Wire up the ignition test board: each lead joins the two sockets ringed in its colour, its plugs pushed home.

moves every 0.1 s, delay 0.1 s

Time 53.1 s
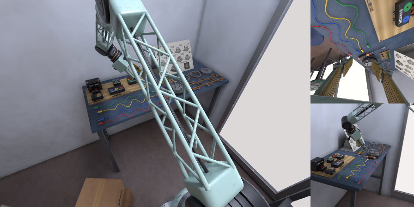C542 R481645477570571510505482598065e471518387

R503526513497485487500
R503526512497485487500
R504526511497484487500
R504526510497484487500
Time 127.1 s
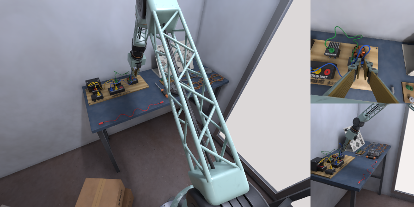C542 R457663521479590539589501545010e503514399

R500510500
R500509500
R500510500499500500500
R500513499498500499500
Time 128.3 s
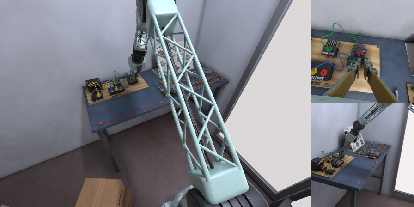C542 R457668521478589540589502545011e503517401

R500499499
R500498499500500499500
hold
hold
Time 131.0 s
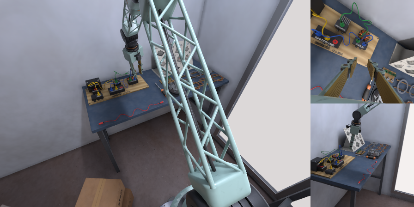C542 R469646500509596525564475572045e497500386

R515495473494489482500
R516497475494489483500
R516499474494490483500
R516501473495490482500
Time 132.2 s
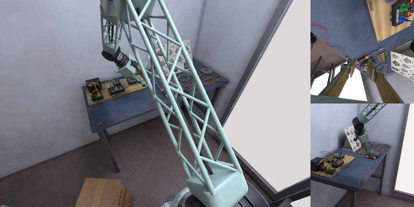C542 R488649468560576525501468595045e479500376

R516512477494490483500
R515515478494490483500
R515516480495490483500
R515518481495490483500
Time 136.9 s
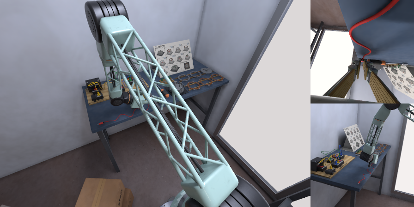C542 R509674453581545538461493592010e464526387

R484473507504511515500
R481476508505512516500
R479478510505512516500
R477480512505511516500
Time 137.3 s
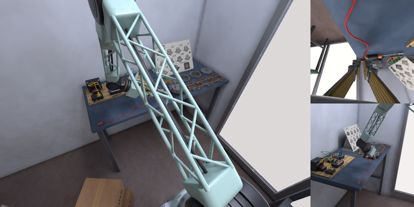C542 R501664457575560528480480596010e471512382

R476481512505511516500
R475483511505512516500
R474485512505511516500
R473487513505511516500
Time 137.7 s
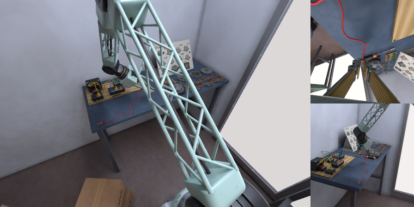C542 R490656462564574521502471596010e476504379

R473488513505511517500
R472489513505511517500
R472490513505511517500
R471492514506512517500
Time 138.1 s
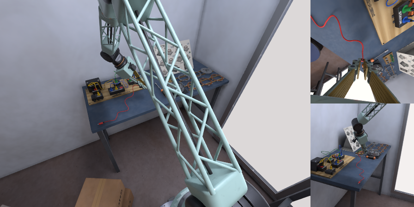C542 R479651467549585517525468591010e481499377

R472492514506512517500
R471494514505511517500
R471495514505511517500
R471497514505511517500
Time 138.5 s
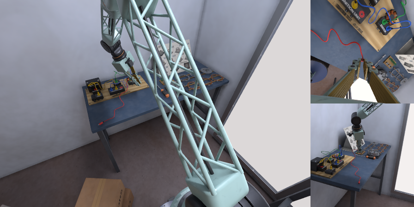C542 R466648473532593517547469583010e485497377

R470497514506511517500
R470498514506511517500
R470500513506511517500
R471502513506511518500
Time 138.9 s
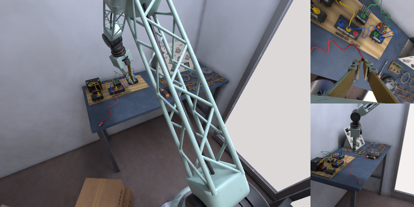C542 R454647479514597520566476571010e487496377

R471503514506511518500
R471505514505511517500
R471508513505511517500
R472513512506511517500
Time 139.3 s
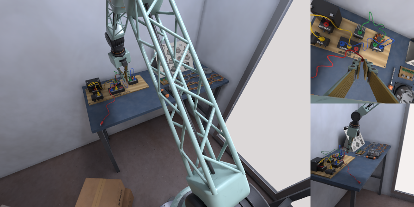C542 R441649485496596527581488557010e488496378

R475516511506510516500
R479521509504508513500
R485524506503505509500
R491520503
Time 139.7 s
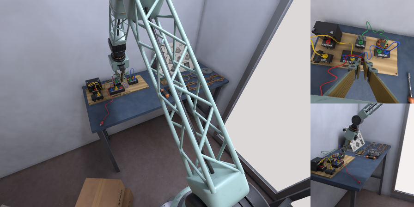C542 R432656489483593534589500546010e487500381

R496512501
R499507499
hold
R500503499
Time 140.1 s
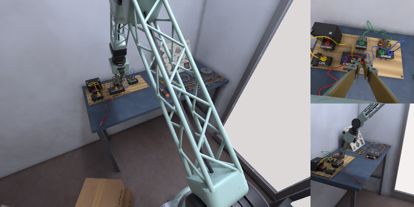C542 R431659489482592535589501546010e486502382

hold
hold
hold
hold
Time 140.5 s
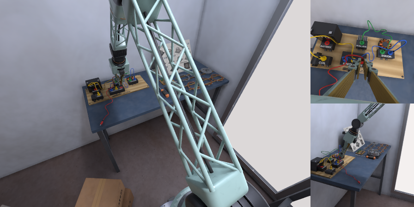C542 R431660489482592535589500546010e486502383

hold
R500503500500500501500
R500506499
R500510499501500501500
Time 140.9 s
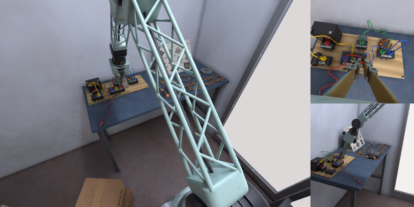C542 R431661489481592534589501546010e486503383

R500511499501501501500
R500511499
R500509499500500501500
R500509499
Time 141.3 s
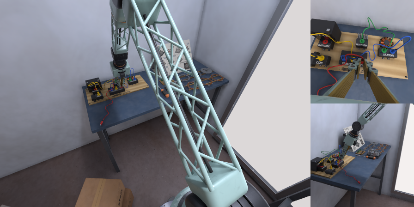C542 R431665489480591535589502545010e486504384

R500510500499500500500
R500514499498500499500
R500519499
R501522498497500499500
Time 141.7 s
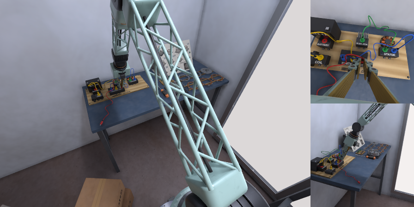C542 R431667489480591536589502545010e485506386

R501524498496500498500
hold
R501519497
R501514498497500499500
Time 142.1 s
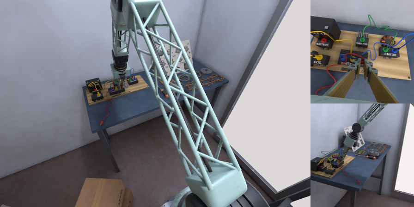C542 R431668489480591536589502545010e485506386

R501509499498500499500
R500503499499500499500
R500499500500500499500
R500498500
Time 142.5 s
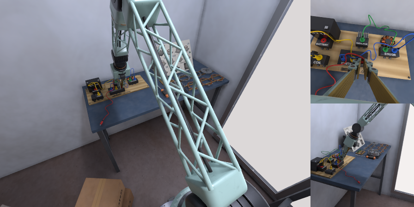C542 R431668489481591536589501545010e485506385

hold
hold
hold
R500498500500500501510
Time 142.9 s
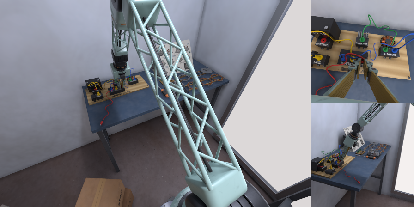C542 R431668489482592536589500545010e485506385

hold
R500498500
hold
hold
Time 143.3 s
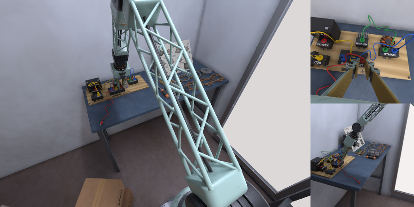C542 R431667489480591535589502545020e486506385

hold
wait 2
R501494498
R501487495499500500500
R502477489496501499500
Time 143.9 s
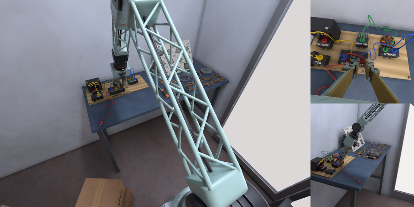C542 R431666488480591535589502545021e486504384

R502471484492502498500
R501468480487504497500
R499471477482505497525
R496476473480506497500
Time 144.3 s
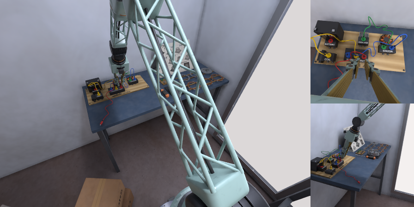C542 R432654482483596524591505541021e487498380

R495480470479506497500
R493484467479506497500
R492489466479505496500
R490493464479505497500
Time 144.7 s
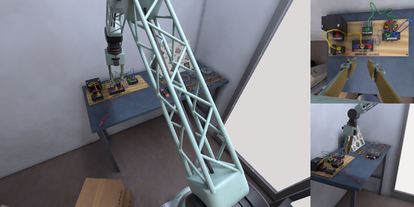C542 R430646469489599499595511530046e485501381

R489497464479506497500
R489502464479506497500
R488504464479506497500
R488506464478506497500
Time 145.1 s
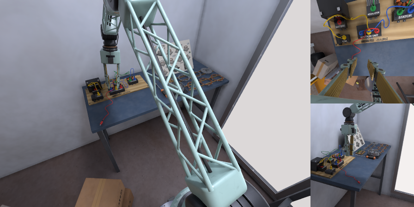C542 R425645454492596473597513519046e481509386

R488508466478506497500
R487512466478506497500
R487514466479506498500
R488516467479506498500
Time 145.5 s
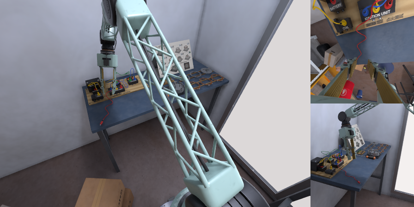C542 R420648440493586449599511506046e476522392

R489517468478506498500
R489521470478506498500
R489523471479506498500
R490525473479507497500
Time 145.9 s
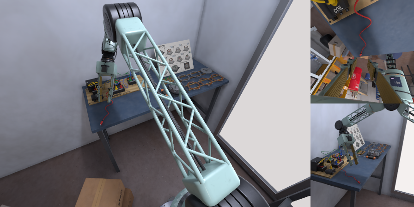C542 R416656427491569428600508495045e472539400

R491527476479507497500
R494528480482506498500
R495525484486504499500
R497518489491503500500
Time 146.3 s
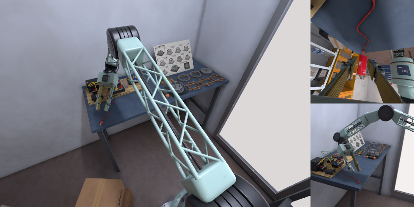C542 R412666417488549414599501486046e469559406

R498512495495502500500
R500505498
R500503499
hold
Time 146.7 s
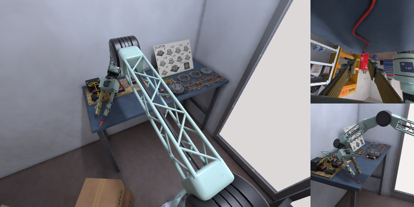C542 R412671415486544411599499484046e469563407

hold
hold
hold
hold
R499503497500500500477
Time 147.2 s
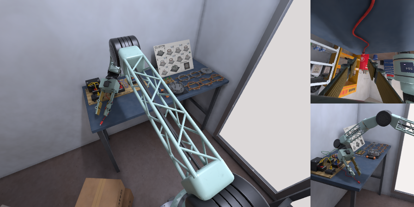C542 R412671415486544411599499484046e469563407

R499506494
R499511490
R499513488500499501500
R499514488
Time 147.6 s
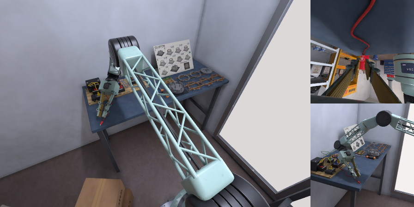C542 R411675411486543411599500485022e468563407

R499513491
R500511494
R500510496
R500508497
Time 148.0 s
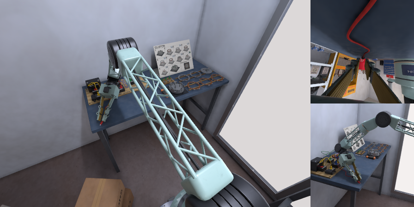C542 R411680408486543411599500485023e466565406

R500505498
R500502499
R500501500501500500477
hold
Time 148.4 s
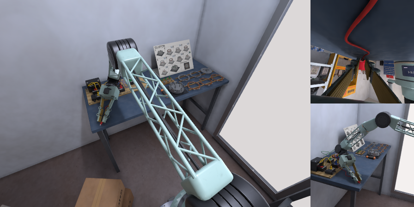C542 R411681408486544411599500485023e466565406

hold
hold
R499501500
hold
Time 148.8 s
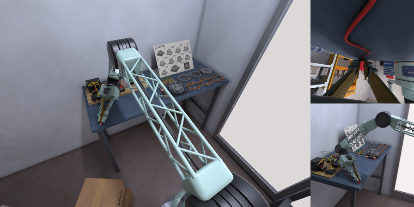C542 R411681408487544411599500485011e466565406

hold
hold
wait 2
R502496502501500500500
R504489504503499501500
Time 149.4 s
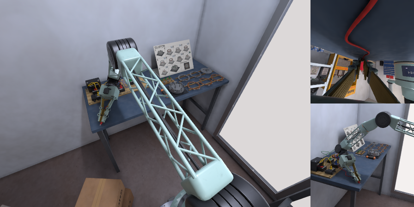C542 R411680408487544411599500485010e466565406

R507477509508498501500
R509468513513496502500
R510463519518494502500
R507463524520494502500
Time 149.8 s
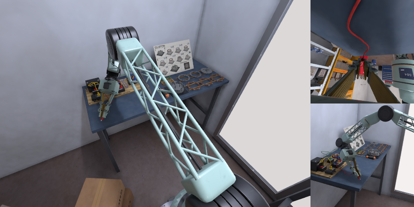C542 R415669413488557419599506490010e470547402

R504465529520493502500
R501468532520493502500
R498472534520493502500
R496474537521494502500
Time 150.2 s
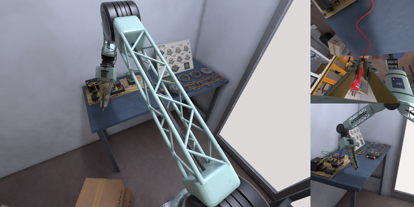C542 R416655426492577436599511501010e472527394

R493477539521494502500
R491480540521494503500
R488484540521494503500
R487486541521494503500
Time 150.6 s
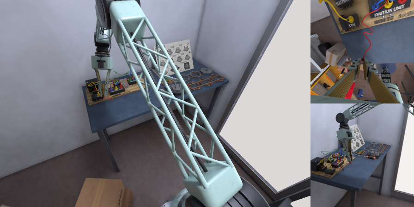C542 R412647443493591459598513513010e473517387

R485489542522494503500
R484491543522494503500
R481494542522494503500
R478497541522494504500
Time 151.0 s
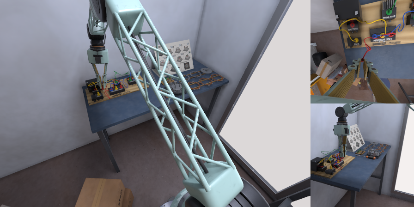C542 R406643460492599485596512525010e471512382

R476502539522494504500
R475506538522495504500
R472511535523495504500
R470515530523494504500
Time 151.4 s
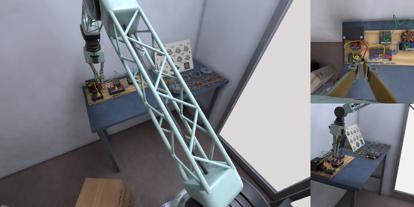C542 R396645476487599511593508536010e468511379

R469521523522494504500
R469526516520495503500
R471527507516496503500
R475524501511497502500
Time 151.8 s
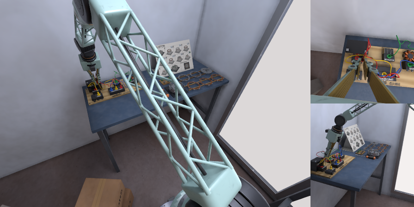C542 R384654483482592535590501544010e461513375

R483517498506499502500
R491512498
R497505499
R498503499
